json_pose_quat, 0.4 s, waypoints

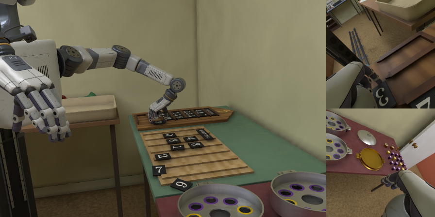R 516 -353 323, 0 0 -100, 100 0 0, 96, tips 15 -12 123, 21 106 124, 4 106 125, -13 107 122, -28 104 102. L 258 624 31, -9 15 -98, 85 52 0, 35, tips 15 -11 125, 15 -78 125, 6 -45 64, -10 -42 57, -21 -41 52. Base. Camera 959 -744 488, -43 87 -25, 90 43 -5
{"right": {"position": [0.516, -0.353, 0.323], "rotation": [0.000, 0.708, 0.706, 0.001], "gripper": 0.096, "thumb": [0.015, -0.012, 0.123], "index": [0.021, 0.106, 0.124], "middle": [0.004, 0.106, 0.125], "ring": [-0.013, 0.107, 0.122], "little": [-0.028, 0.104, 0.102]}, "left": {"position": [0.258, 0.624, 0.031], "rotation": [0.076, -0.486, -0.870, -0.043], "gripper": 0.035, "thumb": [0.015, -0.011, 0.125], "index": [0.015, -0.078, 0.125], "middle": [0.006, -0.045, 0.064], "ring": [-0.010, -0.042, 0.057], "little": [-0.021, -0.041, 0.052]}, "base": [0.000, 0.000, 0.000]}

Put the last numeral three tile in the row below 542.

{"right": {"position": [0.516, -0.352, 0.323]}, "left": {"position": [0.256, 0.624, 0.032], "rotation": [0.080, -0.482, -0.871, -0.038], "gripper": 0.043, "thumb": [0.015, -0.005, 0.125], "index": [0.015, -0.084, 0.125], "middle": [0.006, -0.045, 0.065], "ring": [-0.010, -0.043, 0.057]}}
